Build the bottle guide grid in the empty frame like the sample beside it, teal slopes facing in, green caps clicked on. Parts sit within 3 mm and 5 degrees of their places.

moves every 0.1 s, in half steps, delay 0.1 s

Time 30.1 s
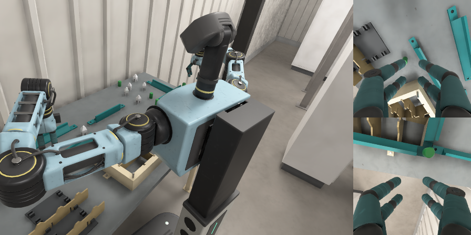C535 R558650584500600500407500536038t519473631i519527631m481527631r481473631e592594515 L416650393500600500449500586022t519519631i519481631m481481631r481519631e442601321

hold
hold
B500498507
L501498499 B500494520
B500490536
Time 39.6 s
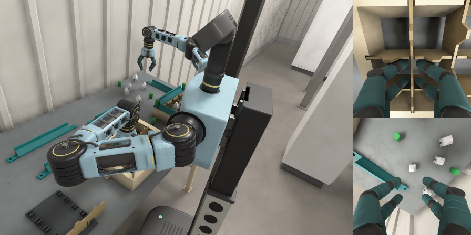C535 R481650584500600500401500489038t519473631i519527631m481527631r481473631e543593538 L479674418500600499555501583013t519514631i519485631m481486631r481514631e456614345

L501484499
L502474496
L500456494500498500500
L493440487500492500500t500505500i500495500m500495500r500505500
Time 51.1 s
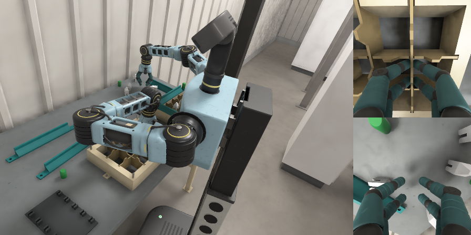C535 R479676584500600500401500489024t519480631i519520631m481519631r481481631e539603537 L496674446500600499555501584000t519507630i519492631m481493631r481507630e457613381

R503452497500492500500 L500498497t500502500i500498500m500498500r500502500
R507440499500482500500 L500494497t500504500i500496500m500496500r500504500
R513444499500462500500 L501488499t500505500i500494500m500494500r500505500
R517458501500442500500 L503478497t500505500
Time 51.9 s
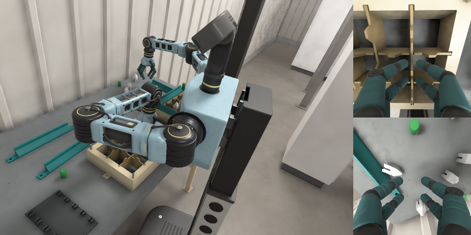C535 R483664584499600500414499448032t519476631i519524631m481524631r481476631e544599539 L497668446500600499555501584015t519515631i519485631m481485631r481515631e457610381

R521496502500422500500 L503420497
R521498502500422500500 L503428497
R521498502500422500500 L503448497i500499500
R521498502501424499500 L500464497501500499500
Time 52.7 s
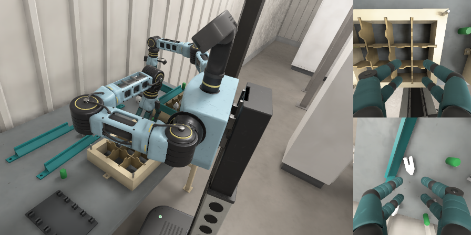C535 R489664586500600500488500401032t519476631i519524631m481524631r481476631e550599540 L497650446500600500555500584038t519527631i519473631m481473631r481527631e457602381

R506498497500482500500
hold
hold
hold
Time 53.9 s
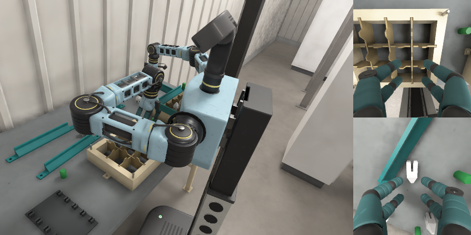C535 R490674586500600500503500400032t519476631i519524631m481524631r481476631e549603540 L497650446500600500555500584038t519527631i519473631m481473631r481527631e457602381

R502548496
R500536497t500505500i500495500m500494500r500506500
R502520496
R503510497t500505500i500495500m500494500
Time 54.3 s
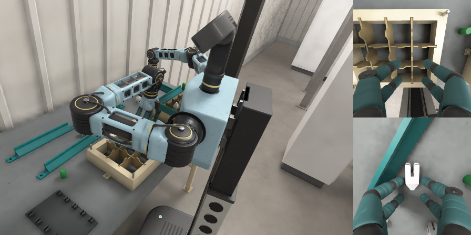C535 R490682587501600500503500400027t519479631i519522631m481522631r481478631e547605539 L496650446500600500555500584038t519527631i519473631m481473631r481527631e457602381

R502504496i500498500m500498500
Rt500504499i500494498m500493498r500506498
R500498497t500508497i500487496m500487496r500513496
Rt500512495i500482493m500482492r500518493
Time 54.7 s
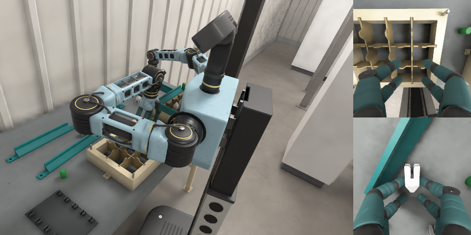C535 R490683586500600500503500400020t519482631i519518631m481516631r481484630e547605539 L497650446500600500555500584038t519527631i519473631m481473631r481527631e457602381

Rm500487494
Rm500493497r500507497
Rt500509498i500485495m500496499r500504499
Ri500486495m500497499r500503499
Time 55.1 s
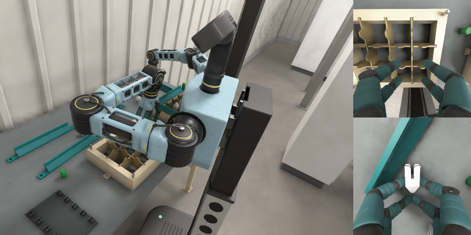C535 R490683587500600500503500400018t519484630i519517631m481506627r481494627e547605539 L497650446500600500555500584038t519527631i519473631m481473631r481527631e457602381

R502496496t500508497i500487495m500498499r500502499
Rt500507498i500489497m500499500r500501500
Rt500505499i500491498m500502501r500498501
Rt500504499i500492498m500503501r500497501
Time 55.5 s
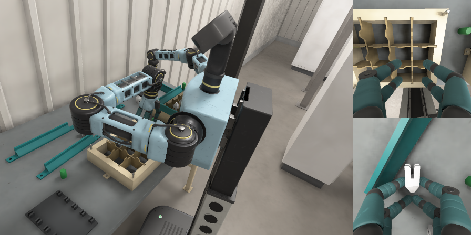C535 R490683586500600500503500400018t519483631i519518631m481507628r481493628e547605539 L497650446500600500555500584038t519527631i519473631m481473631r481527631e457602381

Ri500493498m500504501r500496501
Rt500503499i500495498m500504501r500496501
R500496494t500502500i500496499m500505502r500495502
R499494493t500502499r500497501
R492490483t500504499i500494498m500500501r500499500
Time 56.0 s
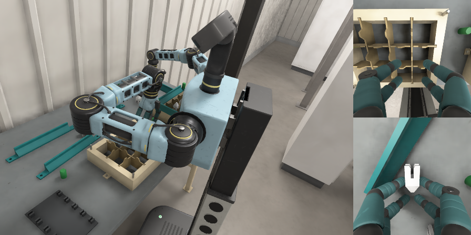C535 R490683586500600500503500400020t519482631i519518631m481512630r481487630e547605539 L497650446500600500555500584038t519527631i519473631m481473631r481527631e457602381

R484490471m500499500r500501500
R476492459m500498499r500502499
R473498454
R477502458t500503499m500500499r500500499
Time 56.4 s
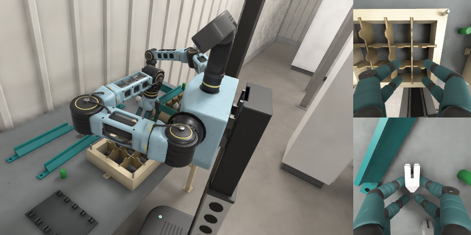C535 R487682581500600500503500400019t519483631i519518631m481512630r481488629e547604539 L497650446500600500555500584038t519527631i519473631m481473631r481527631e457602381

R484504471i500495498m500501500r500499500
R494504484t500502499i500497499
R499502493t500501500i500500501m500500501r500500501
Rt500498500i500502500m500502500r500498500
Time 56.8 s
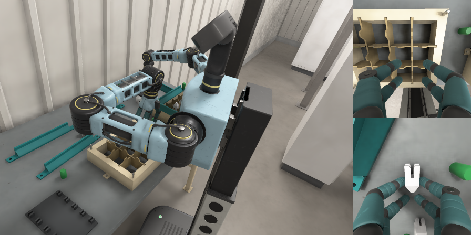C535 R484683577500600500503500400020t519483631i519519631m481512629r481488629e547604539 L497650446500600500555500584038t519527631i519473631m481473631r481527631e457602381

R502498496t500496500i500504500m500504500r500496500
Rt500491500i500508500m500511501r500490501
Rt500493500i500506500m500511501r500490501
Rt500496500i500503500r500492501
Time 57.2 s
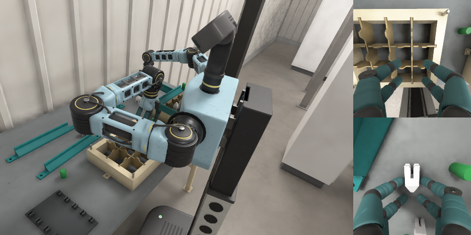C535 R484683577500600500503500400032t519476631i519524632m481518630r481482630e547605539 L497650446500600500555500584038t519527631i519473631m481473631r481527631e457602381

Rm500505501r500495501
R506498497
R510498496
R523498498r500499500
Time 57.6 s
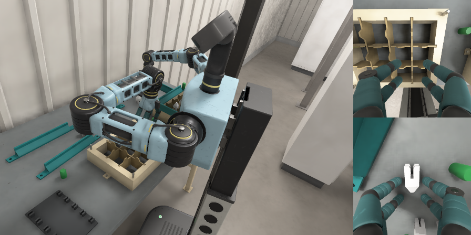C535 R485683577500600500503500400036t519474631i519526632m481525631r481476631e547605539 L497650446500600500555500584038t519527631i519473631m481473631r481527631e457602381

R538496497r500499500
R554496499
R562496499
R558498498
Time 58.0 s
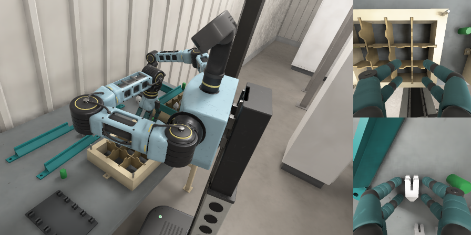C535 R491683577500600500503500400036t519474631i519526632m481525631r481475631e553604540 L497650446500600500555500584038t519527631i519473631m481473631r481527631e457602381

R544498497
R528498498
R514498498
hold
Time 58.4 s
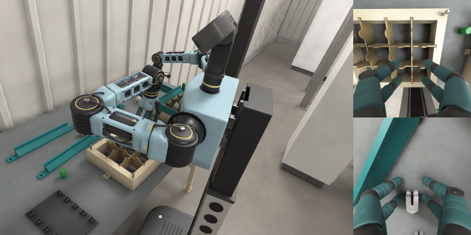C535 R498683577500600500503500400036t519474631i519526632m481525631r481475631e561604541 L497650446500600500555500584038t519527631i519473631m481473631r481527631e457602381

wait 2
R503498497
Rt500506500i500494500m500495500r500505500
hold
Rt500506500i500494500m500494500r500505500
Rt500506500i500494500m500494500r500505500
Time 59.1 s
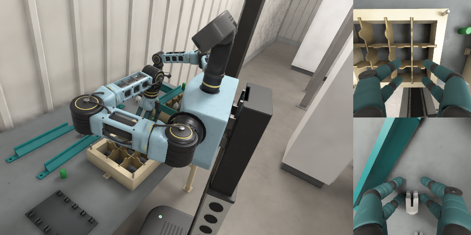C535 R499683577500600500503500400027t519478631i519522632m481522631r481478631e562604541 L497650446500600500555500584038t519527631i519473631m481473631r481527631e457602381

Rr500505500
Rt500504499i500494498m500495498r500505499
Rt500501500i500499500m500498500r500503500
Rr500503500
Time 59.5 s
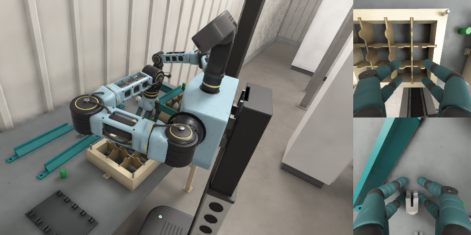C535 R499683577500600500503500400016t519484631i519516631m481518631r481482631e562604541 L497650446500600500555500584038t519527631i519473631m481473631r481527631e457602381

Rt500499500i500501500m500498500r500504500
Rm500497499
R501500499r500504499
Rm500496499r500504499
hold
Rm500495498r500505498
hold
R502492496 L500488497
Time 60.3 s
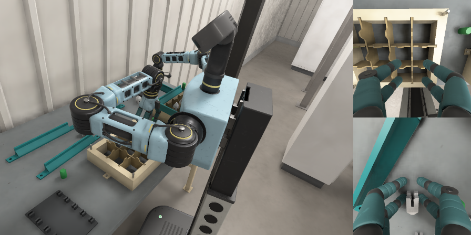C535 R499683577500600500503500400016t519484631i519516631m481518632r481483632e562604541 L497650446500600500555500584038t519527631i519473631m481473631r481527631e457602381

R502482496m500494498 L500470497
R502460496 L499442496503500500500
R502438496r500506498 L493416493504500499500
R500414492m500493498 L482398487507498496500e495440469
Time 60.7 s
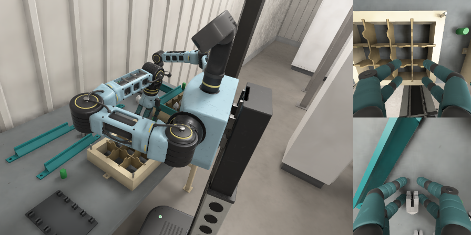C535 R499681577500600500503500400016t519484631i519516631m481518631r481483631e563604541 L496646446500600500555500584038t519527631i519473631m481473631r481527631e457600381

R496394481500496503500 L467386479513494491500e493440449
R491384467500492506500 L447388470522492485500
R485384449500486508500m500492498 L427400456530488480500
R477396428498480513500r500507498 L406424446539486477500
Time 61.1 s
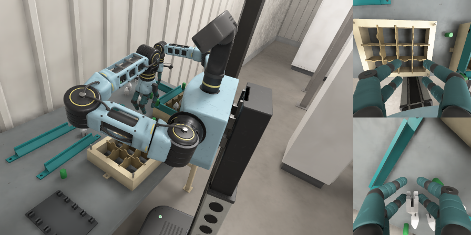C535 R498664575498600500505501400016t519484631i519516631m481518631r481483631e567601540 L491627443505600508552491585038t519527631i519473631m481473631r481527631e455591372

R472412408497476514500 L392452437545484475500
R467430394497472517500 L382476432548482475500
R465448385495468518500m500492498 L378492430550480475500
R463466381494466520500r500508498 L384500433550482478500e544574369
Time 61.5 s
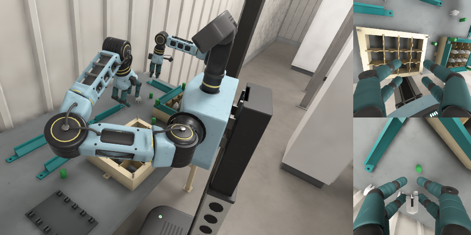C535 R493648561490600499518501402016t519484631i519516631m481517631r481483631e572600540 L474616434517592534541462583038t519527631i519473631m481473631r481527631e455599347

R463480378491466519500 L397504440546484482500
R462490377489466521500m500491498 L417504452536486486500
R462496374488464522500r500509497 L440504465526488490500
R459500374487464521500m500491497 L463502477517492495500
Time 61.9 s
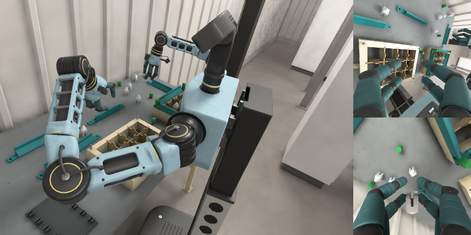C535 R487643540479598493537501407016t519484631i519516631m481517632r481482632e574600539 L455616424523576561527435571038t519527631i519473631m481473631r481527631e463610326

R459500374487464521500
R459500374485466519500r500510497
R461500375485466519500e466488504 L501500499500500500500e499500499
R462500374484466518500 L501498499
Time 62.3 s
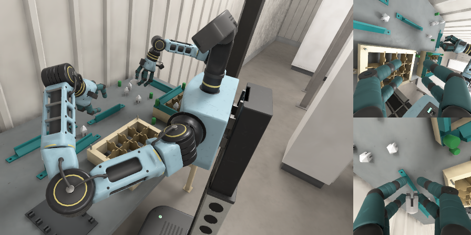C535 R479643518471594481556501417016t519484631i519516631m481517632r481483632e571600540 L450616421523571567523429567038t519527631i519473631m481473631r481527631e466612322

R461498375484464518500m500491496
R462500374482464516500r500510496
R461500375481464518500m500490496r500511496
R461500375481466518500e428488496
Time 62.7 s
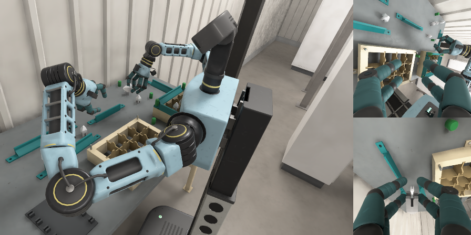C535 R472643497467588467572500430016t519484631i519516631m481517631r481483632e563597540 L450616421523571567523429567038t519527631i519473631m481473631r481527631e466611322

R459500374480466516500e418486491
R458500375480466513500
R458500375478466512500r500511496
R462500383480468511500m500489496
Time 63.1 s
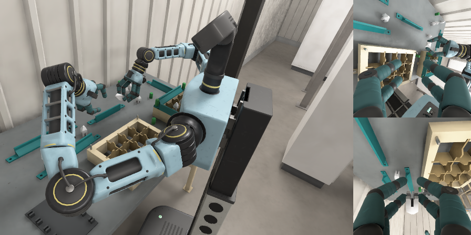C535 R465643475469581451585500447016t519484631i519516631m481517631r481483631e549595539 L450616421523571567523430567038t519527631i519473631m481473631r481527631e466611322

R467500394480470511500
R472500414484476509500e432510476
R481500436487482507500r500512496
R489500459491490505500
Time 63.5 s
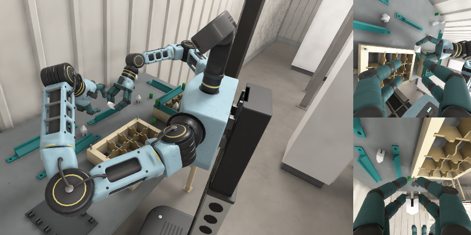C535 R459643456475574437593500463016t519484631i519516631m481517631r481483631e535597535 L450616421523571567523430567038t519527631i519473631m481473631r481527631e466611322

Rm500488496
hold
hold
R501500499500500500500 L503500500
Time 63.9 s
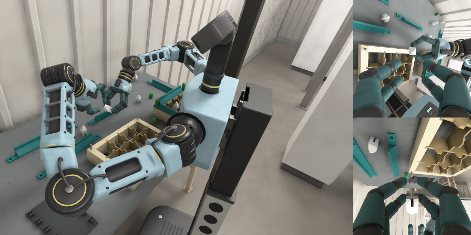C535 R457643451477571433594500467016t519484631i519516631m481517631r481483631e531597534 L450616421523571567523429567038t519527631i519473631m481473631r481527631e466611322

hold
Rr500513495
Rm500487495
R503498500
R503500503 L504498502
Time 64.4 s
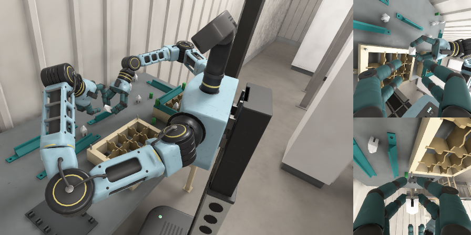C535 R457644450477571433595500467016t519484631i519516631m481517631r481483631e531597534 L450616421523571567523429567038t519527631i519473631m481473631r481527631e466611322

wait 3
Rm500486495
hold
Rr500514495 L506502503
L508520517501500499500
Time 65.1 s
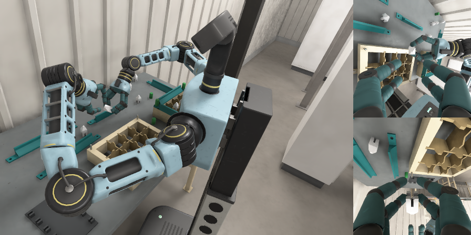C535 R457644451477571433595500467016t519484631i519516631m481517631r481483631e531598534 L451616422523571567523429567038t519527631i519473631m481473631r481527631e466611322

L514540533504500499500
L517554544506500497500
Rm500485495 L521556549507500499500
L522558553
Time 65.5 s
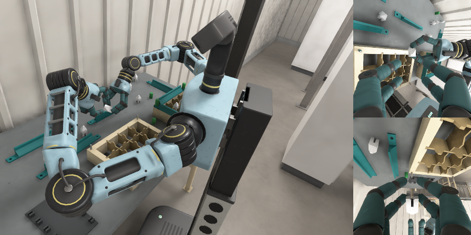C535 R457644451477571433595500467016t519484631i519516631m481517631r481483631e531598534 L452622426524569568522428566038t519527631i519473631m481473631r481527631e465614324

L522554553
L521548549
L518540540
L514530530
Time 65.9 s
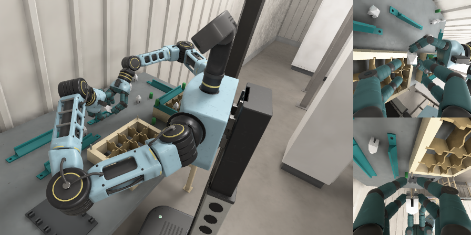C535 R457644451477571433595500467016t519484631i519516631m481517631r481483631e531598534 L455631436524568569522427564038t519527631i519473631m481473631r481527631e464619328

Rm500485494 L510522523
Rr500515494 L508514514
L505508509
hold
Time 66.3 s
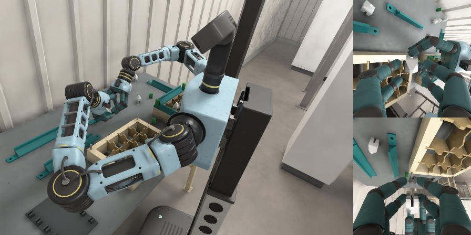C535 R457644451477571433595500467016t519484631i519516631m481517631r481483631e531598534 L457636440524568569522427564038t519527631i519473631m481473631r481527631e463621331

Rm500484494
hold
L501500499
Rr500516494
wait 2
Lt500489500i500510500m500505500r500490500
hold
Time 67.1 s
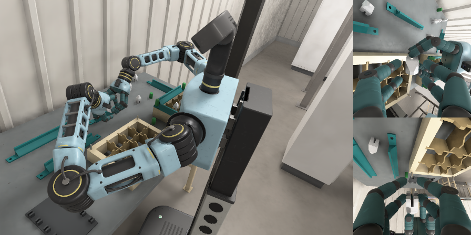C535 R457644451477571433595500467016t519484631i519516631m481517631r481483631e531598534 L457637441524568569522427564038t519527631i519473631m481473631r481527631e463621332

Rm500484493 Lt500495500i500505500m500505500r500495500
Lt500497500i500504500m500505500r500496500
Lt500501500i500501500m500505500
Rm500484493 Lt500498499i500504499m500503499r500497499
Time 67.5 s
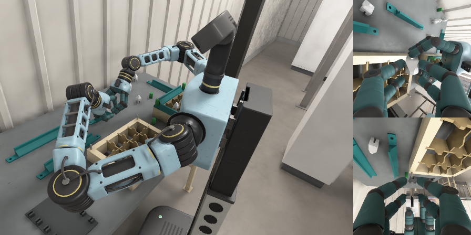C535 R457644451477571433595500467016t519484631i519516631m481516631r481483631e531598534 L457637441524568569522427564022t519519631i519481631m481479631r481519631e463621332

Rr500517494 Lt500494498i500510497m500509497r500491497
Lt500489496i500517493m500514494r500486494
Rm500483493 Lt500488496i500518493m500514494r500486494
Lt500488496m500510496r500490496
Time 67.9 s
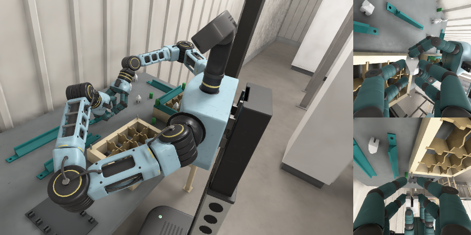C535 R457644451477571433595500467016t519484631i519516631m481516631r481483631e531598534 L457637441524568569522427564018t519517630i519483631m481488629r481510628e463621332

Rr500517493 Lt500489497i500516494m500504499r500496499
Lt500491497i500514495m500501500r500499500
Lt500492498i500512496m500500501r500500501
Lt500494498i500510497m500497501r500502501
Rt500491500i500509500m500493495r500508495 Lt500496499i500507498m500495502r500505502
Rm500494496r500506495 Lt500497499i500506498m500494502r500506502
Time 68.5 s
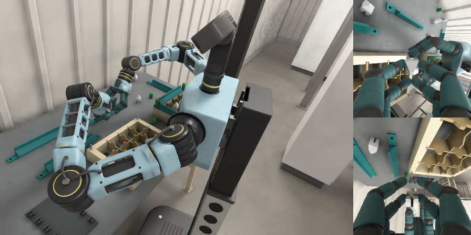C535 R457644451477571433595500467017t519483631i519516631m481517631r481483631e531598534 L457637441524568569522427564018t519517631i519482631m481491628r481507628e463621332

Rm500496496r500505495 Li500505499m500495502r500506502
Rm500497497r500504497 Lt500497499m500496501
Rm500498498r500502498 Lt500495499i500507498m500500499r500499500
R503498500m500499499r500501499 Lt500494498i500509497m500503499r500497499
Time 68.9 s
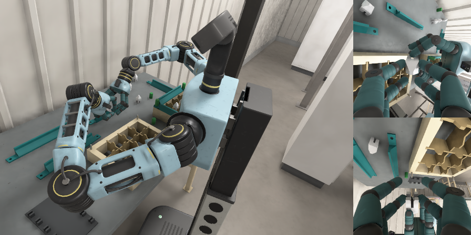C535 R457644451477571433595500467034t519475631i519525631m481518629r481482629e531598534 L457637441524568569522427564019t519518631i519482631m481485630r481513630e463621332

Rm500501500r500500499 Li500510497m500504499r500496499
R504496502m500502501r500499500 Lr500498499
R505492506m500503501r500498501 Li500509497m500501500
R507484513m500504501r500497501 Lt500495499i500508497m500499500r500501500
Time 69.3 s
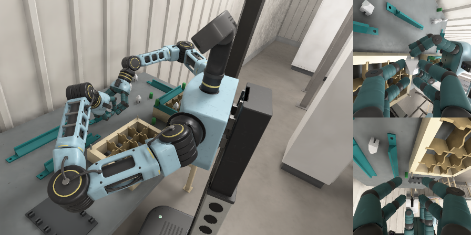C535 R457644451477571433595500467034t519475631i519525631m481519629r481481629e531598534 L457637441524568569522427564019t519517631i519482631m481489629r481509629e463621332

R510474523m500505502r500495502 Lt500496499i500507498m500498501r500502501
R516460535 Lm500497501
R521446549 Lt500496499i500506498r500502501
R525434562r500498501 Lt500497499
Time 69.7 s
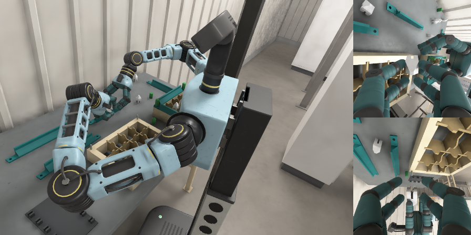C535 R459639456477571433594500467034t519475631i519525631m481524631r481477630e534597535 L457637441524568569522427564019t519517631i519482631m481487629r481511629e463621332

R527426568e552484515 Li500505498m500498500r500502500
R527426568e545482510
R522440553 Lt500496499i500506498m500499500
R513464532 Lt500495498i500509497m500503499r500497499
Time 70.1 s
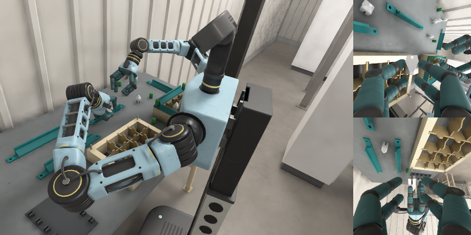C535 R463626467476571433594501467034t519475631i519525631m481525631r481475631e544595538 L457637441524568569522427564019t519517631i519482631m481485629r481512629e463621332

Lt500493498i500511496m500505498r500495498
Li500512496m500506498r500495498
hold
Lm500502500
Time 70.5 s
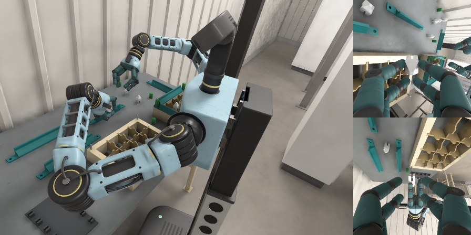C535 R464623470477571433594500467034t519475631i519525631m481525631r481475631e546594539 L457637441524568569522427564018t519517631i519482631m481490628r481508628e463621332

R504504507503502500500t500498500i500502500m500503500r500498500 L510502496496502501500t500494499i500510497m500499501r500501501
R506514521506504497500 L523510492490504504500t500495498i500509497m500497501r500502501
R510528540514506495500m500502500 L540522487480506508500t500496499i500507498m500496502r500503502
R513540561520510492500 L559534481468510513500t500497499i500506498m500496501r500504501
